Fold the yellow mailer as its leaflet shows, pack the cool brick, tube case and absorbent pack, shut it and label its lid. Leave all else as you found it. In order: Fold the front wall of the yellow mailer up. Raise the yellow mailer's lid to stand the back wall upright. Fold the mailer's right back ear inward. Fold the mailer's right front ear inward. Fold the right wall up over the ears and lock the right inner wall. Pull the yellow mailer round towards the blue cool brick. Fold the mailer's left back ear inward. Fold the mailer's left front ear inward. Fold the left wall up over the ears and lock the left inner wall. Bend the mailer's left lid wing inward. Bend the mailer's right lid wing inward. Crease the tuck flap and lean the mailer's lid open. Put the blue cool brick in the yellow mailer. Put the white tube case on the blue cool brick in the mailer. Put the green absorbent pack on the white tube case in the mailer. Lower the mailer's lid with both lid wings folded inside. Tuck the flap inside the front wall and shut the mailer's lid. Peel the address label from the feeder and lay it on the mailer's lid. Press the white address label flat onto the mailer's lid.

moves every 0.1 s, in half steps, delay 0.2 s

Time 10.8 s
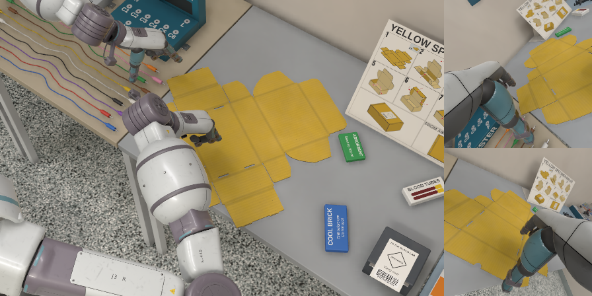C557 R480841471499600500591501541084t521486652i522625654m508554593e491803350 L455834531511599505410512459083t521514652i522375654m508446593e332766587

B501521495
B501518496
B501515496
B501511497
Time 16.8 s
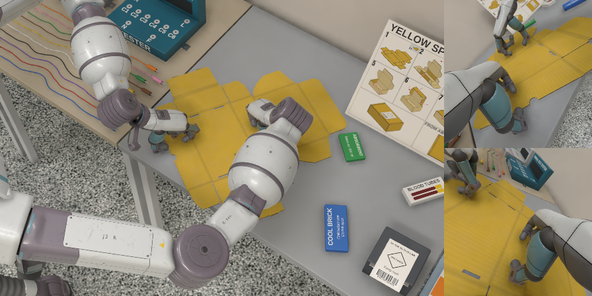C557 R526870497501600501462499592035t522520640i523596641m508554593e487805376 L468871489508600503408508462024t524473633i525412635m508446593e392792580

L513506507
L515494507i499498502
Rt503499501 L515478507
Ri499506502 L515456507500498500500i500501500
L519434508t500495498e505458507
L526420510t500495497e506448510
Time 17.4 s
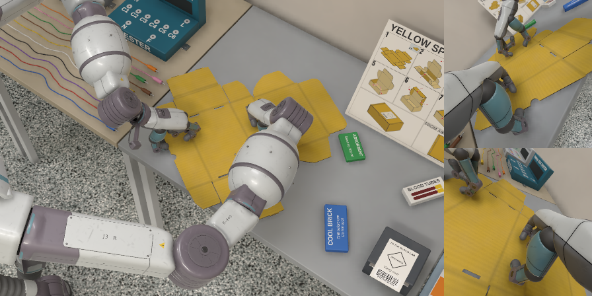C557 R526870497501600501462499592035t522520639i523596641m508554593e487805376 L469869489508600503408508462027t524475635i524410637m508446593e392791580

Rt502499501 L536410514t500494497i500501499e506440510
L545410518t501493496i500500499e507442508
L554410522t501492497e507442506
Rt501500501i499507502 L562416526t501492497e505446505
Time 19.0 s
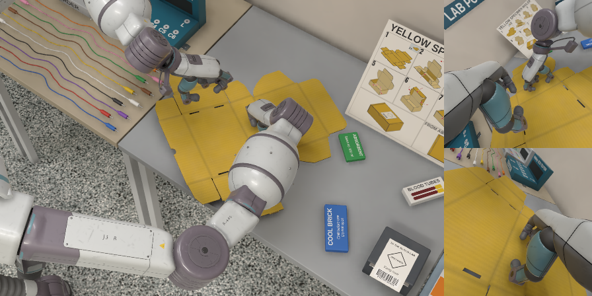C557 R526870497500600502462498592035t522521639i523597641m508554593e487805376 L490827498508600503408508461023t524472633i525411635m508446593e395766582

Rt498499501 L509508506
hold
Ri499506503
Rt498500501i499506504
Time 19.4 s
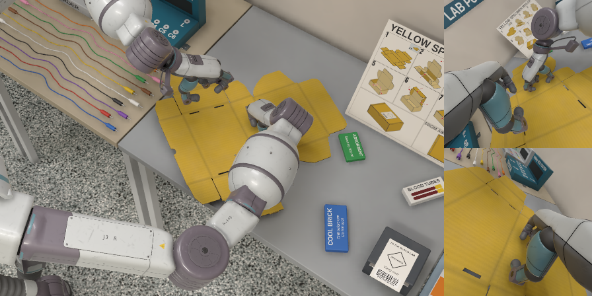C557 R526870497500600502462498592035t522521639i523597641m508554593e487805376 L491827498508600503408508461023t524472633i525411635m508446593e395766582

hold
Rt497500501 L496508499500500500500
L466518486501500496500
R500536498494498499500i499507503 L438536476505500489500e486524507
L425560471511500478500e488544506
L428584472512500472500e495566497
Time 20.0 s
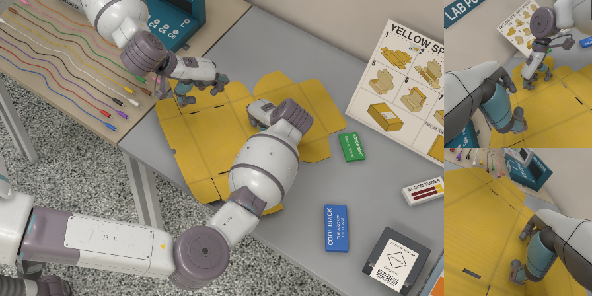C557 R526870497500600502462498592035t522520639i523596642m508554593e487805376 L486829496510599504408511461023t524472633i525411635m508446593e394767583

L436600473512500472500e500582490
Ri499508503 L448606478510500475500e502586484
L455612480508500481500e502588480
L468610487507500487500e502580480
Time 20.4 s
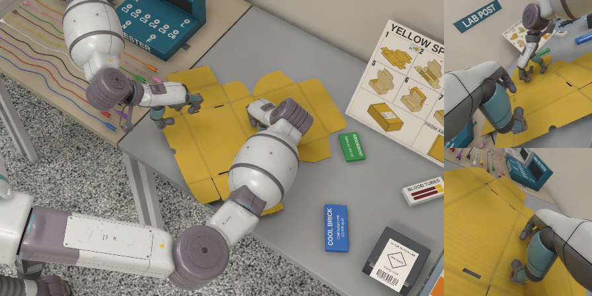C557 R526870497500600502462498592034t521521639i523596642m508554593e487805376 L471847490530595512413533463023t524472633i525411635m508446593e393783582

L487592495504500491500e500560484
L509566504e500536490
Rt499499501 L530536513500500498500e501510496
L535518516e502496500
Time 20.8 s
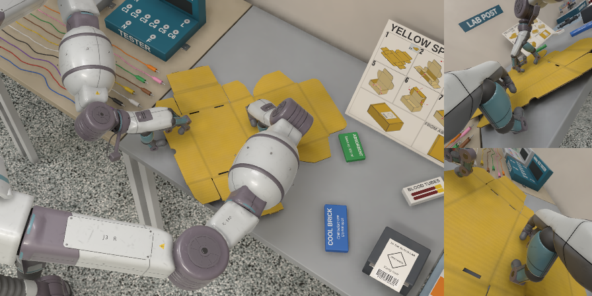C557 R526870497500600502462498592034t521521639i523596642m508554593e487805376 L467864488537592515416540465023t524472633i525411635m508446593e393795579

L528504514e500492502
Rt499498501
hold
hold
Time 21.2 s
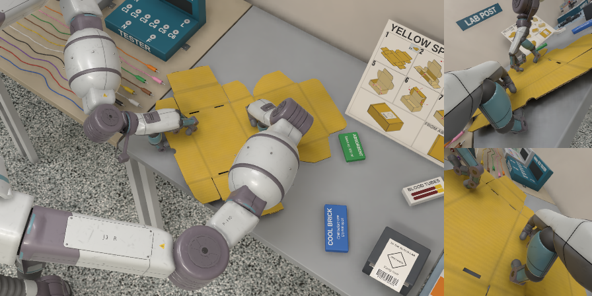C557 R526870497500600502462498592034t521521639i523596642m508554593e487805376 L472866490538591516416541465023t524472633i525411635m508446593e393795578

R500506498496500499500
R499480496498500500500 L504504501
R488464479t500499501
R472456459t502500500i500499499
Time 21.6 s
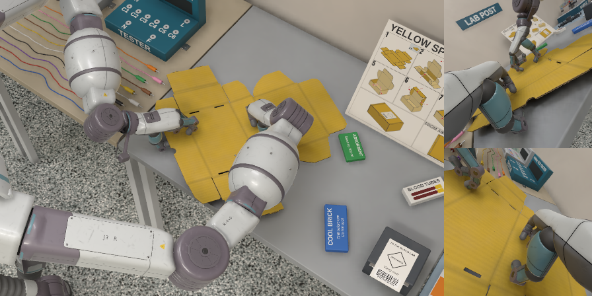C557 R526869496500600502462498592038t520520640i522602644m508554593e487805375 L472867491537591515416540465023t524472633i525411635m508446593e393796579

R455468437496500499500t503500500i501494498e497478423
R442484428i501494497
R440506429
R444526438i500498499
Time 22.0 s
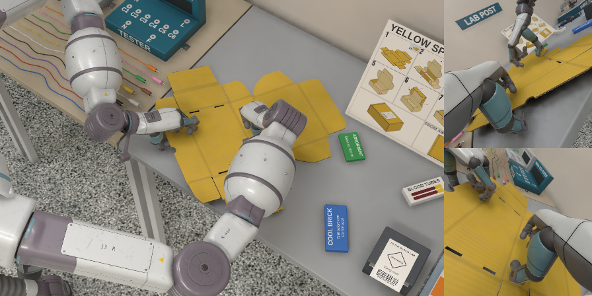C557 R518862486501600500462500592037t523519640i523598642m508554593e486801361 L472866491538591515416541465023t524472633i525411635m508446593e393795578

R462540459
R480546479e490514481
R493548494
R498546498
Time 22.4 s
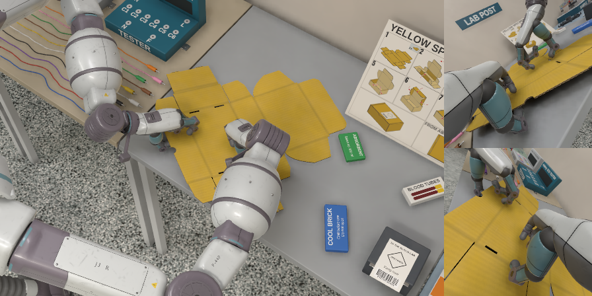C557 R510868477501600501462500592036t523519640i523596641m508554593e483804350 L472867491537591515416541465024t524473633i525411635m508446593e393795578

R498542498
hold
R498534500498498502500 Lt500498499
Ri500499502
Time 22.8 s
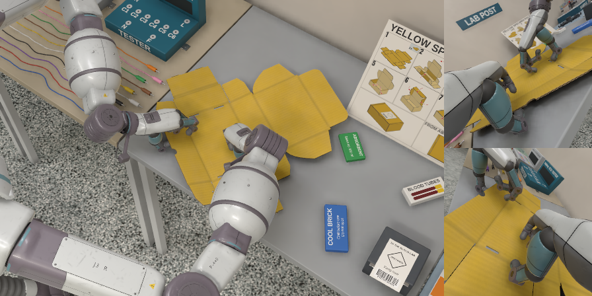C557 R510870476501600501462500593036t523520639i523597640m508554593e482805350 L472867490538591516416541465025t524474634i525411635m508446593e393796578

hold
R498534498
Lt500497498
L507490506498500508500
Ri500499502 L516472512495500515500
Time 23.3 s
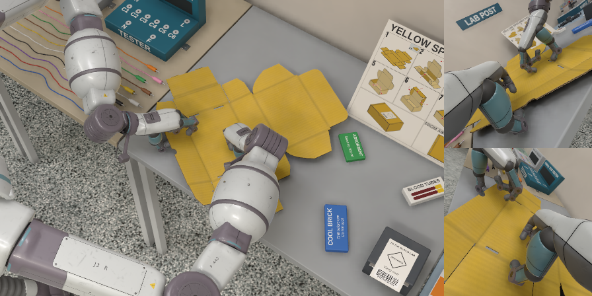C557 R510870477501600500462500592036t523519639i523597641m508554593e483805350 L472867490538591516416541465025t524473634i525411635m508446593e393796578

Ri500499503 L530458521490500525500
Rt500501502 L543458528487500530500t500497498e498430520
L556466533485500529500
L564478535488500526500
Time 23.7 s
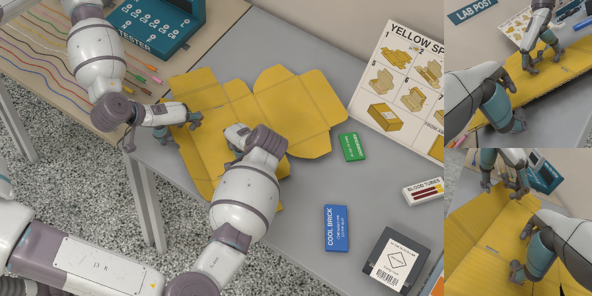C557 R510870477501600501462499592036t523519640i523596641m508554593e482805350 L476861494525596511411527463024t525473633i525411635m508446593e393787581

L566496533491500521500
L563510530t499497499e511484496
L554524526497500505500e509496496
L546532523t498497499e510504494
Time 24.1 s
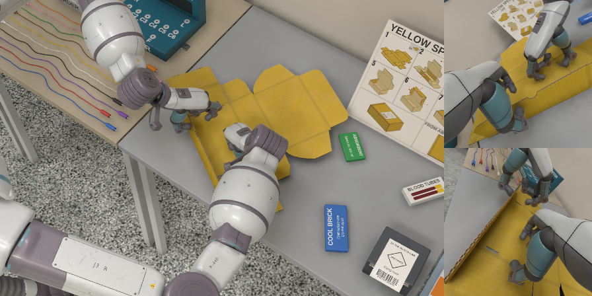C557 R510870477501600501462499592036t523519640i523596642m508554593e482805350 L487859499512599505409513461023t525472633i525411635m508446593e394781581

L533532516
Rt500502501i500500502
L509512506t499498500
hold
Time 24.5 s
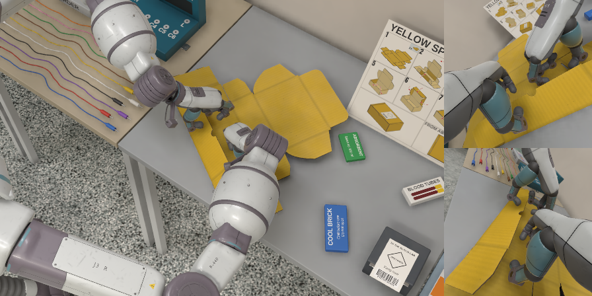C557 R510870477501600501462499593036t523519640i523596642m508554593e482805350 L492862501510599505408511461023t524472632i525411635m508446593e396781580

Lt499498501
hold
Lt499498501
L507506506t500501501i500498500
L507476506t498505504i499495503
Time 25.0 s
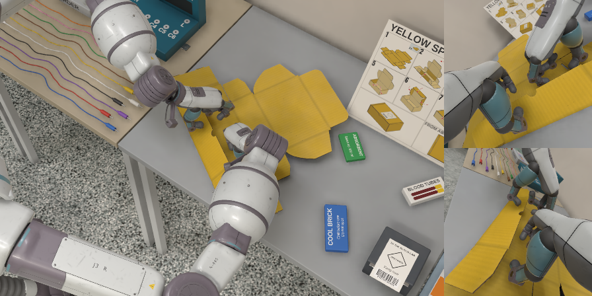C557 R510870477501600501462499593036t523519640i523596642m508554593e482805350 L493862501511599505408512461023t524472633i525411635m508446593e396782580

L509440504t500510510i498492508e498464508
L529410507500500502500t497511512i498494509e507444504
R498532498t499502501 L556402508499502506500t499508509e520438494
R500506498498500500500 L595420517496502509500t496502504i499498504e535448481
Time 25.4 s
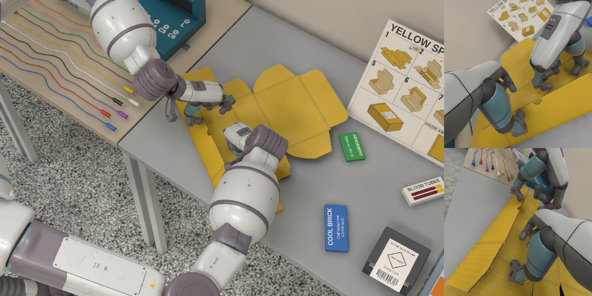C557 R510870477501600501462499592036t523519640i523596642m508554593e483805350 L494851502511599505409512461038t523483643i523403643m508446593e396776581

R501480494500502500500i500501501 L622446523495502511500t497498500e550462468
R505468466500514500500t500501500 L635464530495500511500t499497499e561474458
R509464434498528500500t500499499i500500499 L637468530496502509500t503498498e564480451
R510474398498544500500 L634482532494502509500t503500499e566492445
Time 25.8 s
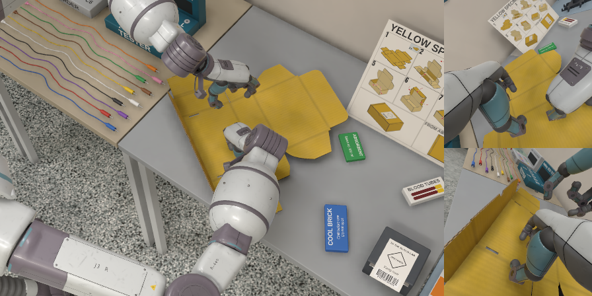C557 R510867475501600501465499594034t522521641i523597643m508554593e482803346 L516839507503600502408504462040t519484646i522401646m508446593e405767576

R514480380500554500500t500499499 L633500536496500507500e569504438
R520498373500560502500i500500499 L632524542496500507500e571518432
R521516386500558502500 L629538545497500505500e572528424
R518530420500544500500 L625542546497500505500e570532415
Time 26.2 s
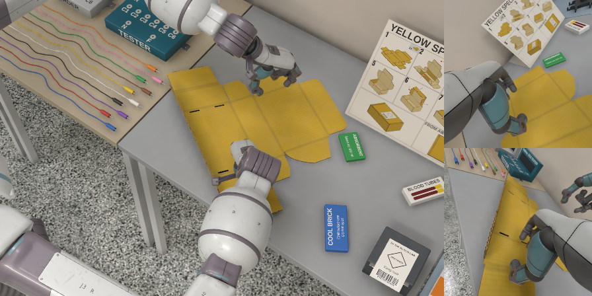C557 R513863452501600499500501600035t523520640i523596642m508554593e474796322 L542837513496600499407496463039t522483645i522401647m508446593e419767563

R510540453500526500500 L617540545499500504500e570534405
R503544478500512500500 L600548537500500502500e569538401
R504540491 L583552531500500502500
R500536498 L569556523
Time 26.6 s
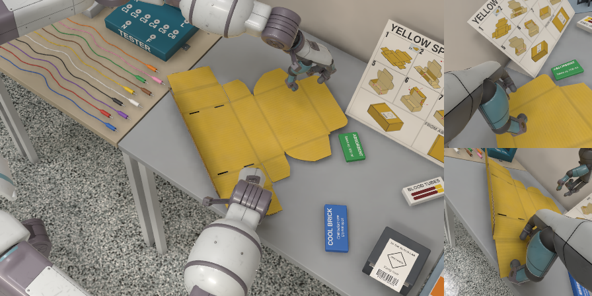C557 R516869440500600500522500597035t523520640i523596641m508554593e467795312 L565844522491599496408490463039t522483645i522401647m508446593e434773544

R500532498 L544564516502498500500
R500532498t500500501 L521576507
Ri500500502 L507576504
Rt501499502i500499502 L500566502
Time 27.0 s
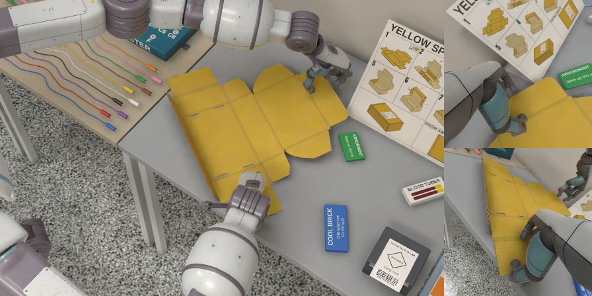C557 R516870440501600500523499597035t523520639i523597640m508554593e467796312 L574854525489599495408488463039t522483645i522401647m508446593e442781527

L492538498
Ri500500503 L483518492
Rt500500502 L487504495
Ri499500503 L495506497
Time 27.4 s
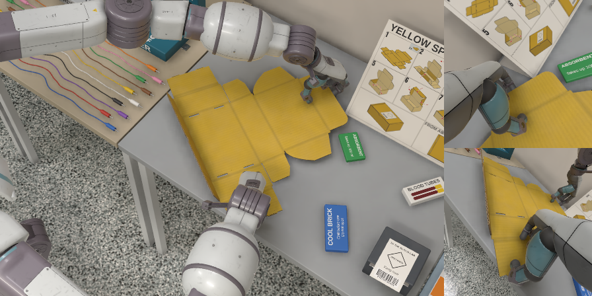C557 R516870440501600500523500597036t523519639i523596640m508554593e467796312 L572862524490599496408489462041t522483645i522399647m508446593e441785529

Rt500500502
Ri499501502 Li501504499
Ri499502502
L501492496e495486513
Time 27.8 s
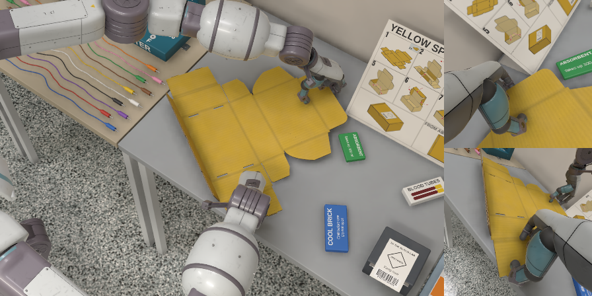C557 R516870441501600501523499597036t522519640i523595641m508554593e467796312 L571862524490599496408489462040t522483645i522399647m508446593e440785531

Rt501501502 L493466494i500504500e489470532
Ri499503502 L485440493t500501501i500504500e481456549
L477424491e475450556
L468414487i500500501e472446559
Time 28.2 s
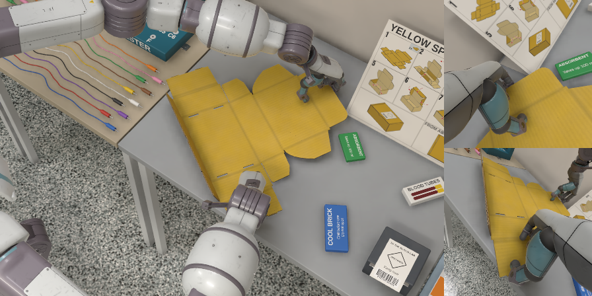C557 R516870440501600500523499597035t522519640i523595641m508554593e467796312 L569856523490599497408489462039t522483645i522402646m508446593e438780536

L461406481e466442560
L448402476t500499499e461440563
Rt502501502i499503503 L433396471e452436567
L416396465500502502500i500501499e446436570
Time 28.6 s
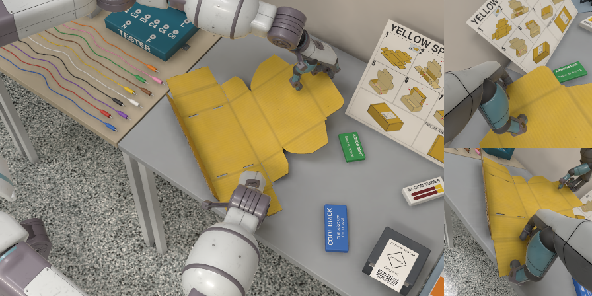C557 R516870440501600500523499597035t522520640i523596641m508554593e467796312 L561836520491600497408490462040t522484645i522401647m508446593e432769548

L404402460i500502499m500500499e444438565
Rt502501501i499504502 L395416456e443448561
L386430452e442456557
Ri499504502 L378446450497500503500i500506499e444462551
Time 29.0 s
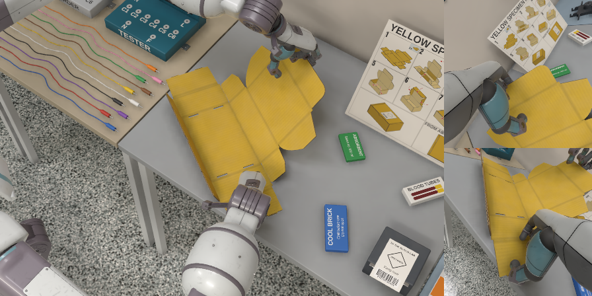C557 R516870440501600501523499597035t522520640i523596642m508554593e467796312 L541816512492600497408492463041t522483645i522397647m508446592e420756562

Ri499504502 L372462449497502503500e442470549
Rt502501501 L368480448499504506500i501510499m500499502e445476543
L366496448498508508500i501512499e448486540
L366514450496512509500i501514499e451498536
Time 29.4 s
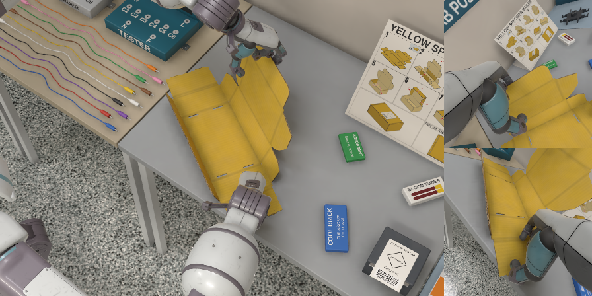C557 R516870440501600501522499597035t523520640i523596642m508554593e467796312 L515805501494600498407494464042t522483645i521393647m508447591e408749572

Rt502500501 L367528454495518513500i501510499m500499502e451508536
Ri499504502 L371538455494522517500i500505499e459516530
L377550456493524521500i500501500e466520523
L382570457495524523500i499499500m500500499e473526521
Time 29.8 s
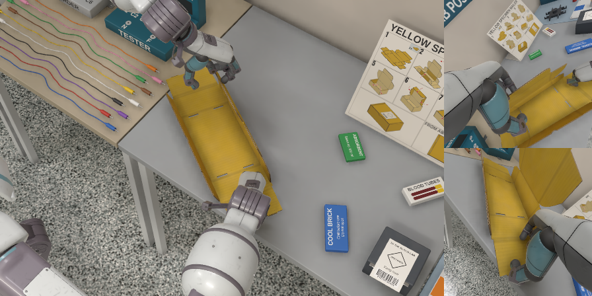C557 R516870440501600501522499597035t523520640i523596641m508554593e467796312 L487809492489599497404488474036t522483645i523407645m508445594e398750580

Rt501501501 L392584460495524521500i499498500e483538513
L407592465496520520500i499497500e490544508
L423598470496516518500i499497501e494548507
L441588479497512514500i499497501e497542503
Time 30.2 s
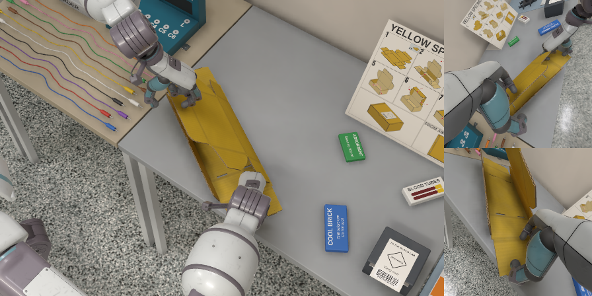C557 R516870440501600501522499597035t522520639i523596641m508554593e467796312 L463824483476597498404476489038t522483645i523405646m508445593e393757583

Rt500501501 L455580482500510510500
Ri499505502 L472558490
L489532493
L508498502i500499500
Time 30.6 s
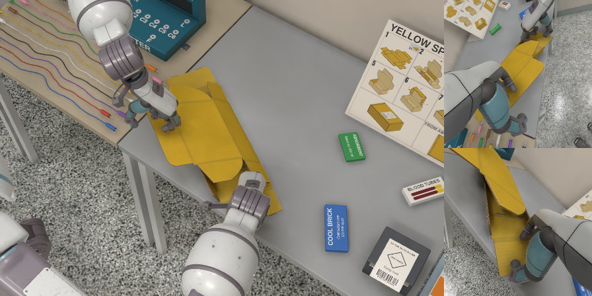C557 R516870440501600501523499597035t522520639i523596641m508554593e467796312 L452839479470595499405470496039t522483645i522401647m508445593e393764583

L530464511498498498500
Rt500501501 L553432518499492496500e498460502
Rt499501501 L574414525500488492500e503448497
L588408530502484490500e508446493
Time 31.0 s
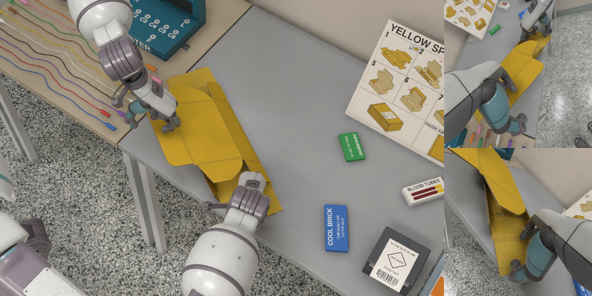C557 R516870440501600501523499597035t522520639i523596641m508554593e467796312 L456833481471596498404471494039t522483645i522401647m508445593e393761584

L599414532503480486500e512456490
Ri499505503 L609424537503478484500e520464484
Rt499501501 L616440538503480484500e524476483
L616444540503482484500e525474481
